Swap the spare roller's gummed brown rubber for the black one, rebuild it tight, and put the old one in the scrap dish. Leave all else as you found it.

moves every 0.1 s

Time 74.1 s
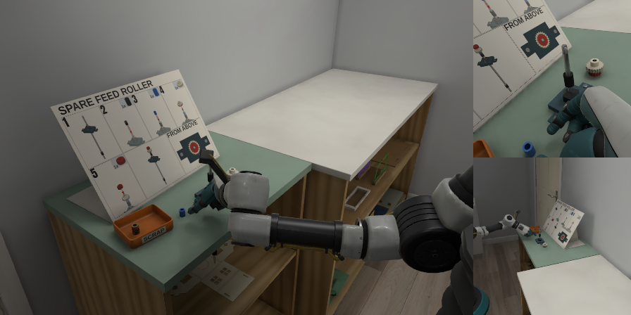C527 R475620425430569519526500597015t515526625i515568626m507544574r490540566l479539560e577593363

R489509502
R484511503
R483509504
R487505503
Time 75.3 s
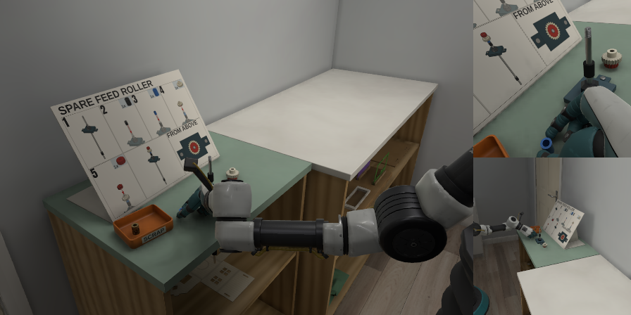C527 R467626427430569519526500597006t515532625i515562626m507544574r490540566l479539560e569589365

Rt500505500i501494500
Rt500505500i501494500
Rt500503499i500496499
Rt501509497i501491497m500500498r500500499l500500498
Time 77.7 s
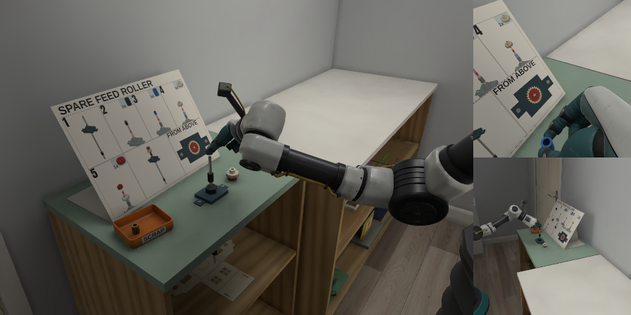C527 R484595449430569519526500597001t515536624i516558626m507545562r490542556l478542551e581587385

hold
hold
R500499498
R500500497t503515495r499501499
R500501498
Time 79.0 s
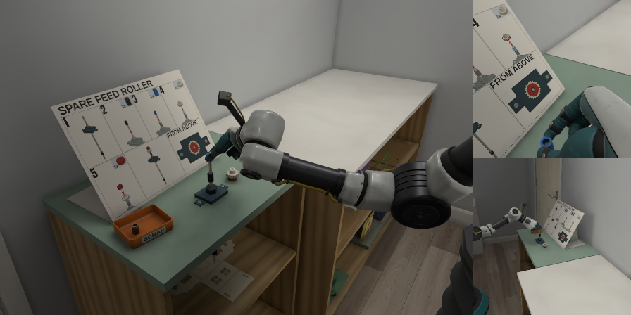C527 R483599449430569519526500597001t516535624i516558626m507545562r490543556l478542551e582588384

R501500497
R500501497
R500501499
R501500499
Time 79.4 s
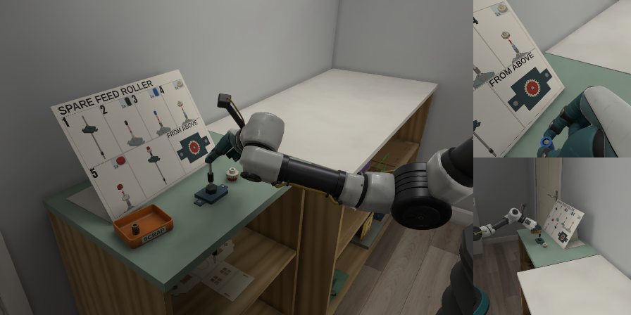C527 R483601449430569519526500597001t516535624i516558626m507545562r490543556l478542551e582588384

R501499499
hold
hold
hold
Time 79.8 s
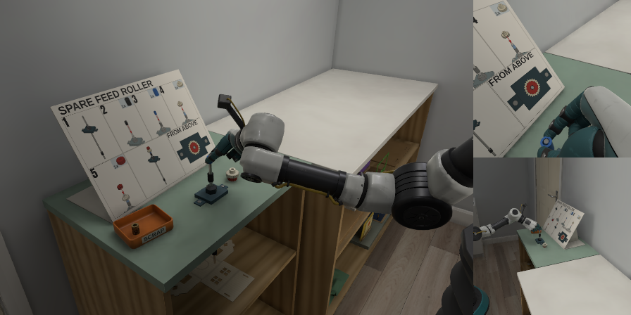C527 R483601449430569519526500597001t516535624i516558626m507545562r490543556l478542551e582589384

R501505499
R501513499
R501516498
R501513498
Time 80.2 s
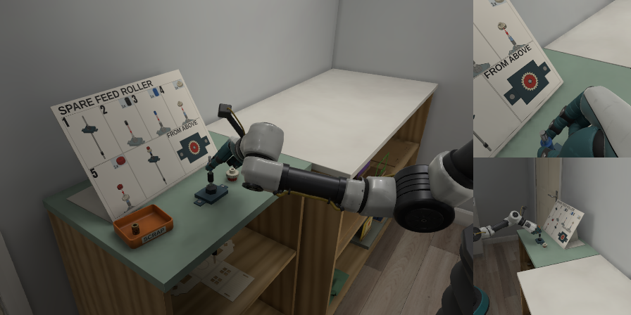C527 R484607449430569519526500597001t516536624i516558626m507545562r490543556l478542551e583589383

R501508499
R501504499
hold
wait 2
Rt501508498i501492497
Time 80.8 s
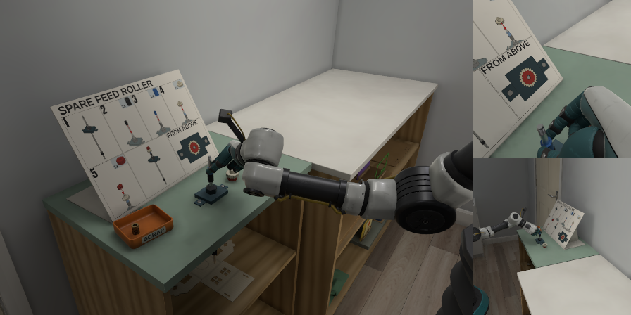C527 R484609449430569519526500597001t516535624i516558626m507545562r490543556l478542551e583590382

Rt499500500i500499500
Rt500498500i500502500
Rt500496500i500504500
Rt500490499i499510499m500500502r500499502l500499501
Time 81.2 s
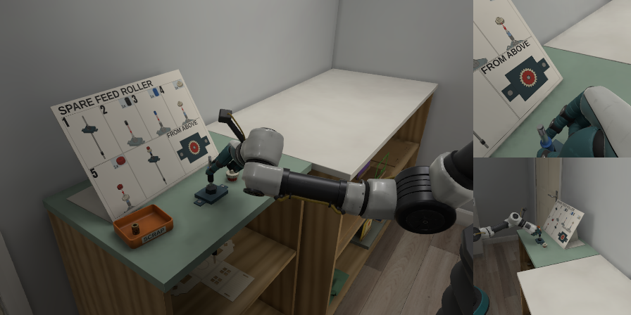C527 R484609449430569519526500597005t515533624i516561626m507545562r490543556l478542551e583590382

Rt500480500i499520499m500497504r501497503l501497503
Rt500484500i499516500m500499506r500498506l501498505
Rm500500506r500499504
Rm499500506
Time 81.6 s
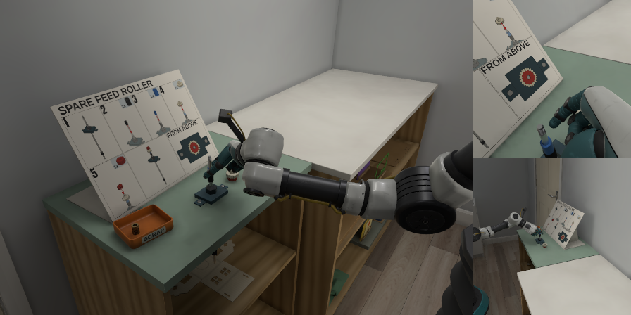C527 R484609449430569519526500597031t515515624i515579626m507544568r490540561l479539555e583590382

Rm499500506r500500502l500501503
Rr500500502
Rr500500502
R503493498r500500502l500500501
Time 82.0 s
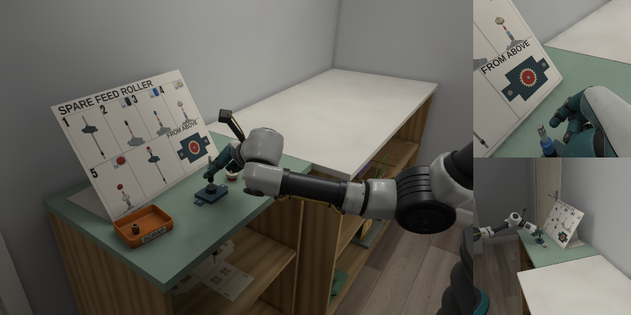C527 R484609449430569519526500597032t515514624i515579626m506544574r490540563l478540558e583590382

R508485497r500500502
R512481497r500500502l500499501
R513483500500499500500
R514490507501497500500r500500501
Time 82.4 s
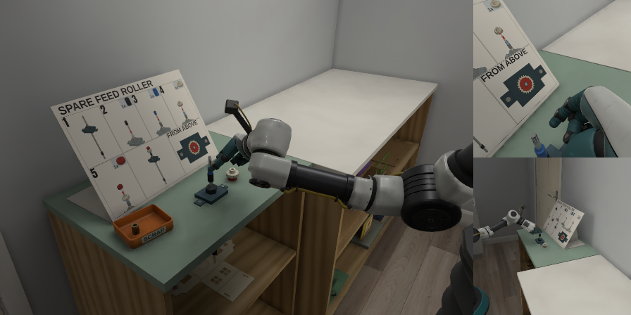C527 R488603448430569518526500597032t515514624i515579626m506544574r490540565l478539559e587590385

R518500517500494500500l501500501
R521510525500491500500
R524519530500490500500
R526525532500490500500
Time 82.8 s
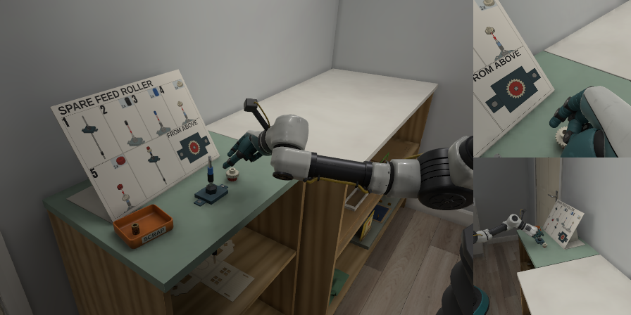C527 R496607458428569510514500599032t515514624i515579626m506544574r490540566l479539560e601586396

R524526530500491500500
R520522524500492500500
R514516517501494500500
R509509510501497500500
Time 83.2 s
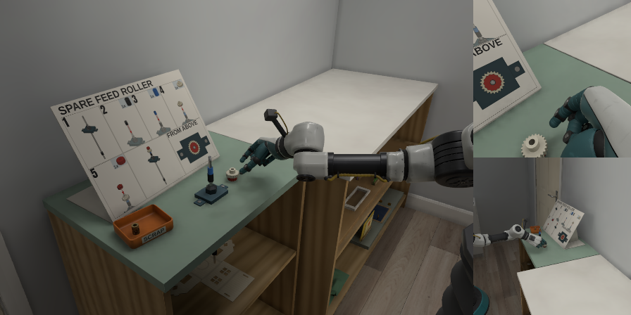C527 R505618469427569501502500600032t515514624i515579626m506544574r490540566l479539560e610580404

hold
hold
hold
hold
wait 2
